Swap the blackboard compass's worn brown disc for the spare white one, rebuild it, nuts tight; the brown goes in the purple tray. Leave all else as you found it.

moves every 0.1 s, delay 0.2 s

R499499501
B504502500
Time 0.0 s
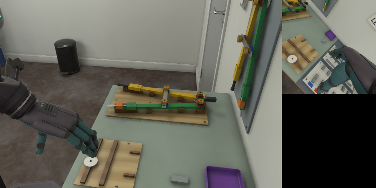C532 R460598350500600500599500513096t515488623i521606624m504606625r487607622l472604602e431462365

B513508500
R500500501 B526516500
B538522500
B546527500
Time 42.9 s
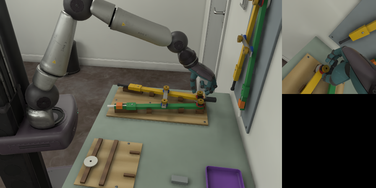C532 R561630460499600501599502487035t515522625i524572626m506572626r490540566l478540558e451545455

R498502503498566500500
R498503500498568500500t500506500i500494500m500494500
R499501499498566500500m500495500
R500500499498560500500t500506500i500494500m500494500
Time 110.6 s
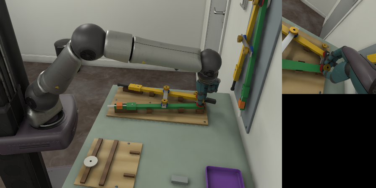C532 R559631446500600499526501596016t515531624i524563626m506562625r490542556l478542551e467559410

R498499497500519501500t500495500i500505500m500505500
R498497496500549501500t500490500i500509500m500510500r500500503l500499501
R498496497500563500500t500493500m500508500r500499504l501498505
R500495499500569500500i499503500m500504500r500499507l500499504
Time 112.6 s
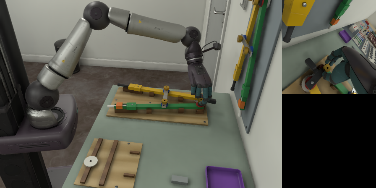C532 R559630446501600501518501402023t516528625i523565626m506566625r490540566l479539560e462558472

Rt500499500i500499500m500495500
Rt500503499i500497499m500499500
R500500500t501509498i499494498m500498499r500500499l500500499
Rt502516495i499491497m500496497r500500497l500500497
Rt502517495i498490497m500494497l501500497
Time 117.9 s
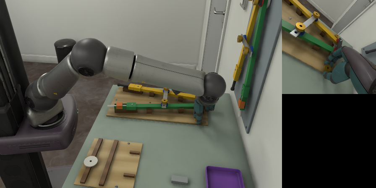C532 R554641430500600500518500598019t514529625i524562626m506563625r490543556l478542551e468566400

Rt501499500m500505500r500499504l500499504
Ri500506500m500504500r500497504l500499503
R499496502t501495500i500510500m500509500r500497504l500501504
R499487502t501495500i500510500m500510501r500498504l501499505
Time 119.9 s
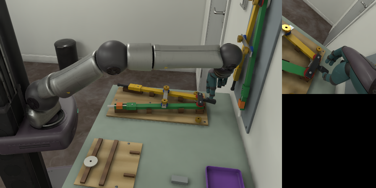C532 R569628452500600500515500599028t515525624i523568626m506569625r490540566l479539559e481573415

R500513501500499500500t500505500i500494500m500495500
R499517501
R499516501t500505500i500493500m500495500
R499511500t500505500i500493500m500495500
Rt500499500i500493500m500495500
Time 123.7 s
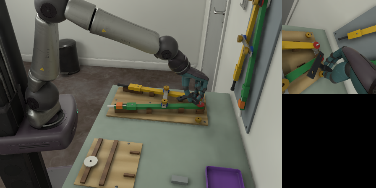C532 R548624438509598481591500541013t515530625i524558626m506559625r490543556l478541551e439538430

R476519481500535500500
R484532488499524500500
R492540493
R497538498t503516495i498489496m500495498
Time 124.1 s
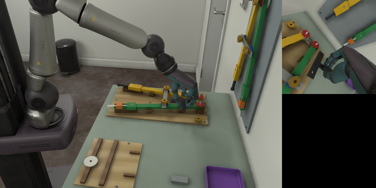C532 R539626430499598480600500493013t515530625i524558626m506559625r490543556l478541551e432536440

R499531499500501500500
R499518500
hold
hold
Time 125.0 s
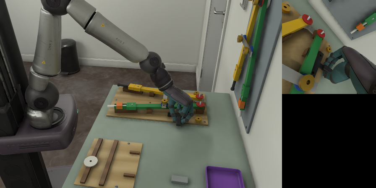C532 R537641429497598480598499483013t515530625i525558626m506559625r490543556l478541551e439538444

Rt500496500i500506500m500505500
Ri500510499m500505500r500498504l500500503
Rt500501500i499509500r500499504l500499503
Ri499507499r500498507l501498506
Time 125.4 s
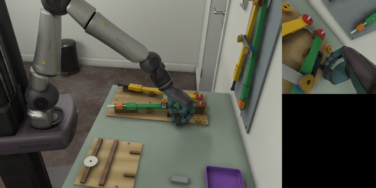C532 R537641429497598480598499483019t515527625i525560626m506562625r490543556l478541551e439538445

R499498499t500499500i499503500m500503500r500500504l500499504
R499492499t500498500m500503500r500500504l500500503
R499484500i500499500r500500502l500500502
R500473501500502500500i500499500r500500502l501499502
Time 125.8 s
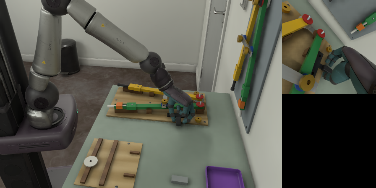C532 R537641429497598480598499483026t515527625i524569625m506566625r490541562l479540556e439538444

R503466503501505500500t500494500i500504500m500506500l500500501
R510469511502515499500t500493499i500507500m500507500r500499501l500500501
R517479520504525499500i500506500r500499501
R523489528505533498500t500497500
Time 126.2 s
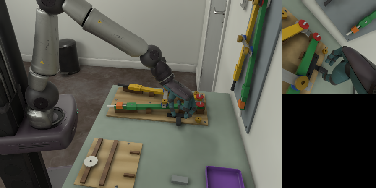C532 R537632430496598481598499479034t515522625i523571625m506571625r490541565l478539559e435536444

R526495531505538497500
R526498532505540496500
R526499533504541496500
R526499533504541495500
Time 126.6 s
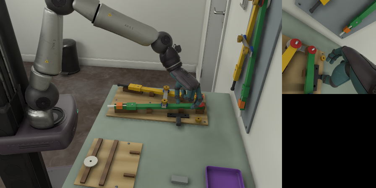C532 R544628438493599488586500448042t514518624i524575625m506575625r490540566l478539559e442540450

R526500534504541495500
R525500533503541494500
R524500531502539494500
R518502524501530495500
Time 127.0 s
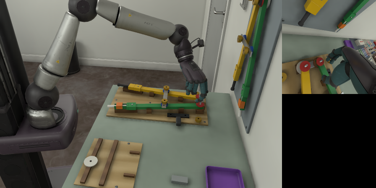C532 R553628450494600496551500414042t514518624i523575625m506575625r490540566l478539559e455549463

R512504516501520497500
R506503507501511498500
hold
hold
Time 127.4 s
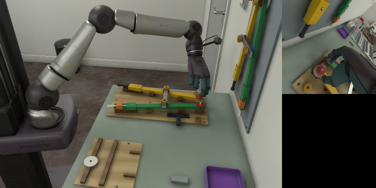C532 R560629459499600499515499401042t514518624i523575625m506575625r490540566l478539559e467562471

hold
R499506499
R499513499t501506500i500496500m500495500
R499518499
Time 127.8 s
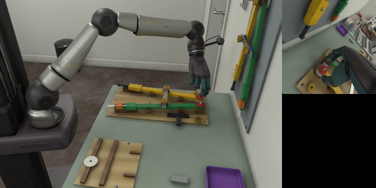C532 R561629460500600500511500401042t514518624i523575625m506575625r490540566l478539559e469564471

R499517499t500506500i500496500m500495500
R499511499t500505500i500496500m500495500
Rt500504500i500496500m500495500
Rt500504500i500496500m500495500
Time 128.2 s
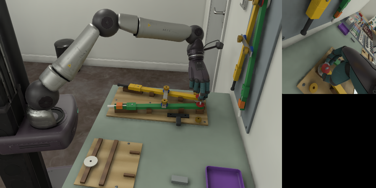C532 R561634460500600500511500401032t515523625i523572625m506570625r490540566l478539559e469565472

Rt500500499i500496500m499500500
Rt500502500i500501500m500499500
Rt500506499i500499500m500497499r500500499
Rt501510498i500497499m500495498r500500497l501500497
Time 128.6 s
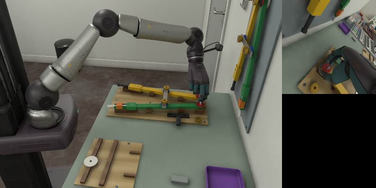C532 R561636460500600500511500401026t515526625i524568625m506567626r490540566l478539559e469565472

Rt501507498i500497499m500496498
R499496499t500507498i499496499m500496499r500500497
R499491499m500496499r500500497l501500498
R499485499t500508498l500500498
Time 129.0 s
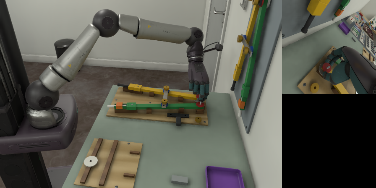C532 R561636460500600500511500401024t515528624i524568625m506566625r490540563l479539557e469565472

R499482499r500500497l500500498
R499484499l500501498
Rr500501497l500501498
Ri500496499m500495498l500501498
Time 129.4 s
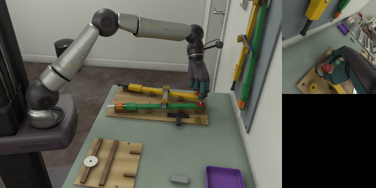C532 R561631460500600500511500401024t515528624i523568625m506566625r490540560l479539554e469564471

Rt501508498l500501498
Rr499501499
Rt501509498l500501499
R499499500i499496499r499501499
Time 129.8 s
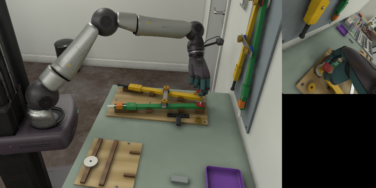C532 R561630460500600500511500401024t515528624i524568625m506566625r491541557l478541552e468564471

R499499506r500501499
R499499516t501510498
R499499530r500501499
R499501539
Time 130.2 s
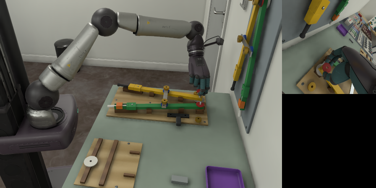C532 R561630461500600500511500401024t515528624i523568625m506566625r490542556l478542551e468564471

R499512534
R499524523
R499529510
R499525503
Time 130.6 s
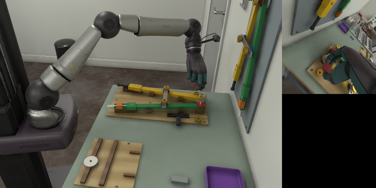C532 R560632473500600500511500401024t515528624i523568625m506566625r490543556l478542551e469568476

R499516500
hold
hold
hold
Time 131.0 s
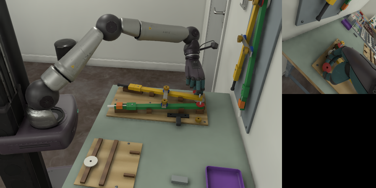C532 R560640475500600500511500401024t515528624i523568625m506566625r490543556l478542551e471571478

Rt501507498m500496499
Rt500502500i500499500m500499500
Rt500499500i500501500m500501500
Rt500497500i500504500m500503500
Rt500495500i500505500m500505500
Rt500494500i500505500m500507500r500498504l501498502
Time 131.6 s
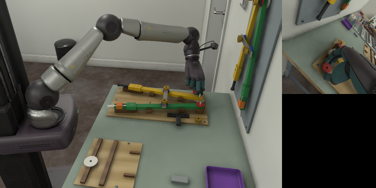C532 R560640475500600500511500401026t515527624i524568625m506566625r490543556l478542551e471571478

Rt500496500i500501500m500508500r500499504l500499503
Rm500508500r500498507l501498506
R499498498t500497500i500502500m500510501
R499490497m500511501r500500504l500500503
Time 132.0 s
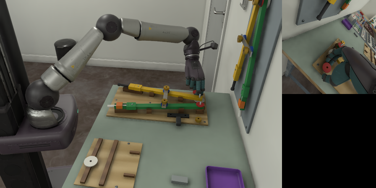C532 R560640475500600500511500401035t515521624i524573625m506569624r490541559l478540553e471571478

R499481496m500511501r500500502l500500502
R499470491m500510501r500500502l500500502e499491490
R498465485r500500502
R497472469m500497500
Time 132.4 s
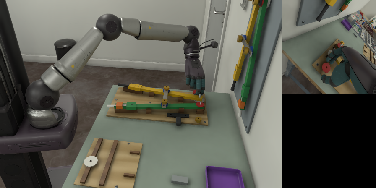C532 R560637475500600500511500401043t515518624i524575625m507579625r490541564l478540558e470570477

R495483451m500494500r500500501
R494493437m500494500
R494497435
R495501448
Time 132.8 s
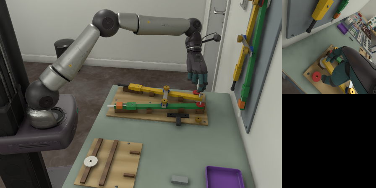C532 R560629466500600500511500401044t515518624i524575625m507579625r490541566l478539559e468565472

R496504465
R498504482
hold
hold
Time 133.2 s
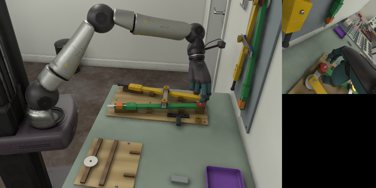C532 R559629447500600500511500401042t515518624i524575625m506576625r490540566l478539559e466559465

hold
R499506499
R499512499t500505500i500496500m500495500
R499517499
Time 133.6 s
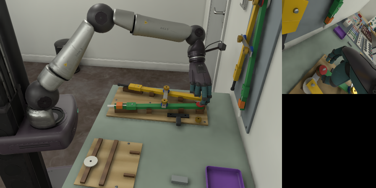C532 R559629446500600500511500401042t515518624i524575625m506576625r490540566l478539559e466559465

R499516500i500496500m500495500
R499512500t500504500i500496500m500495500
Rt500504500i500496500m500495500
R499501499t500504500i500496500m500495500
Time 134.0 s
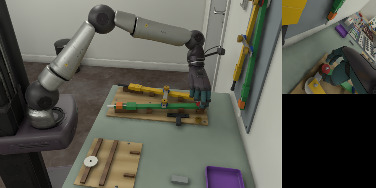C532 R559635446500600500511500401033t515523624i524571625m506570625r490540566l478539559e467560466

Rt500504500i500496500m500495500
Rt500499500i500496500m499500500
Rt500502499i500501500m500499499
Rt500507498i500499499m500497498r500500499
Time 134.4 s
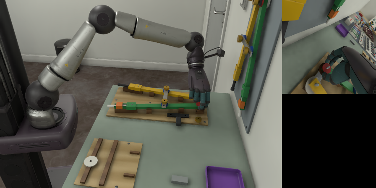C532 R559636446500600500511500401026t515525625i524566625m506566626r490540566l478539559e467560466

Rt501511497i499497499m500495498r500500497l501500497
Rt500508499m500496499
R499497499r500500497
R499491499r500500497l500500498
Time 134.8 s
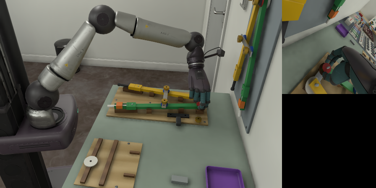C532 R559636446500600500511500401024t515527624i524567625m506565625r490540564l479539558e467560466

R499486499l500500498
R499482499t501507498r500500497l500501498
R499485499r500500497l501501498
R499490499l500501498
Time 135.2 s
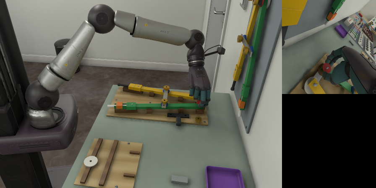C532 R559632446500600500511500401024t515527624i523567625m506565625r490540561l479540555e467559466

hold
Rr500501498l500501498
hold
hold
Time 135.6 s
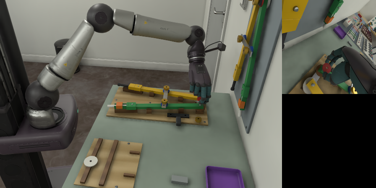C532 R559630446500600500511500401024t515527624i523567625m506565625r490540558l478541553e466559466

R497499491r499502499
R494499481
R490499466
R487501457
R488511461
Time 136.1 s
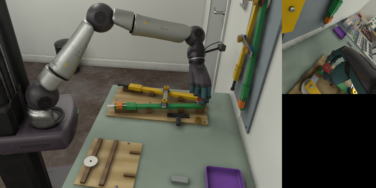C532 R558630444500600500511500401024t515527624i523567625m506565625r490542557l478542551e466558465

R491523473
R495528486
R498526494
R499516498
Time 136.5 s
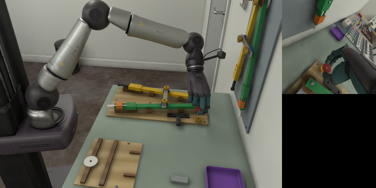C532 R555633432500600500511500401024t515527624i523567625m506565625r490543556l478542551e464555461

R499508499
hold
hold
hold
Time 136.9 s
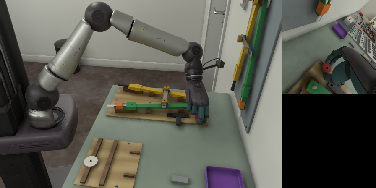C532 R555640430500600500511500401024t515527624i523567625m506565625r490543556l478542551e465556461

Rt500505499i500497499m500497499
Rt500502500i500499500m500499500
Rt500499500i500501500m500501500
Rt500497500i500504500m500503500
Rt500495500i500505500m500505500
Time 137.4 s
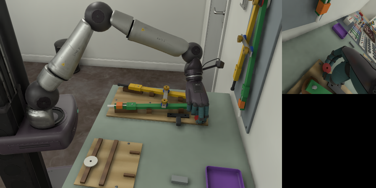C532 R554640430500600500511500401026t515526624i524567625m506566625r490543556l478542551e465556461

Rt500495500i500505500m500507500r500499502l500499501
Rt500497500m500505500r500498506l501498505
Rl500499504
R499498499t500498500i500502500m500503500l500499503
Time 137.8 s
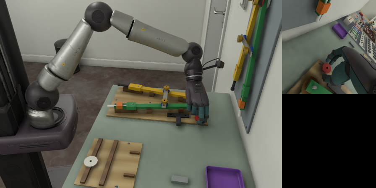C532 R554640430500600500511500401037t515521624i524573625m506573625r490541559l478540553e465556461

R499492499i500502500m500502500r500500502l500500502
R500483499t500498500r500500502
R500472500l500500502
R499464500t500501500i500499500m500499500r500500503l501499503
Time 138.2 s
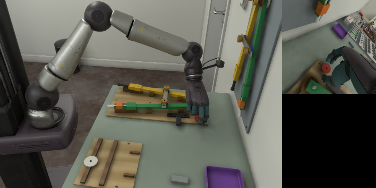C532 R554638430500600500511500401041t515519624i524575625m506575625r490541563l478540557e465556461

R498460504500501501500t501505500i500498500m500498500r500500502l501499502
R496462511500502501500t500503500i500496500m500496500
R494474527500505500500t500503500i500498500m500498500
R491488539500507500500t500499500i500501500
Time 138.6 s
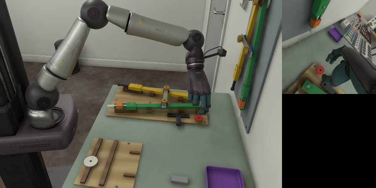C532 R554627431500600500510500401037t515521624i524574625m506574625r490541566l479539559e463554460

R490507539500507500500t500504500i500499500m500498500
R492523530500506500500t500500501i500499500m500499500
R495529516t500499500
R497526507t500498500
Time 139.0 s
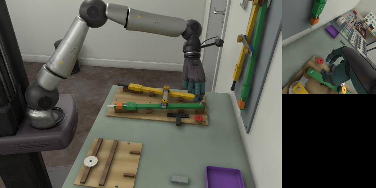C532 R551625444500600500502500400032t515524624i524572625m506571625r490541566l479539559e461554465

R499516501
R499508499
hold
hold
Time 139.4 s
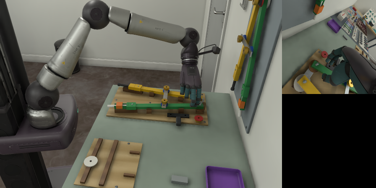C532 R551632446500600500501500400034t515522624i524571625m506571625r490541566l479539559e462556467

hold
R499504500496500500500
R499510501492500500500t500505500i500495500m500495500
R499514501492500500500e507510509
R499514500t500505500i500495500m500495500
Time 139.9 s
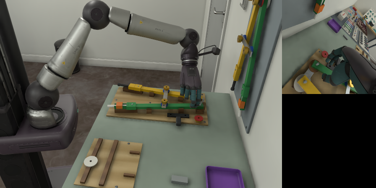C532 R551633446500600499501499400034t515522624i524571625m506571625r490541566l479539559e463557467

R499509498t500505500i500495500m500495500
R499505499499500500500t500505500i500495500m500495500
R499501499t500499500i500495500m500495500
Rt500499500i500495500m500499500
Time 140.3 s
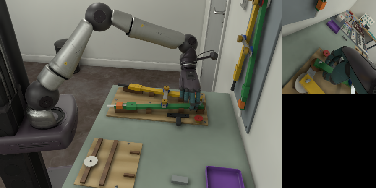C532 R551638446500600492501492400021t515528625i524564625m506564625r490541566l479539559e464559470

Rt501510497i499496499m500496498
Rt502522493i499494497m499492496r500500497l500501498
Rt503529490i498490496m499489495l501500497
Rt502526491r500500497l501500497
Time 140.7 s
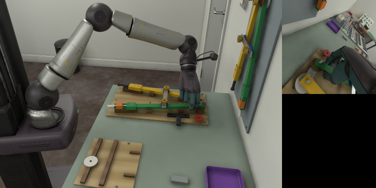C532 R551638446500600491501491400018t515528624i523561626m506562625r490541566l479539559e464559470

Ri498488496m500488495r500500497l501501498
Rl501500498
Rr500500497l500500498
hold
Rr500501497l500500498
hold
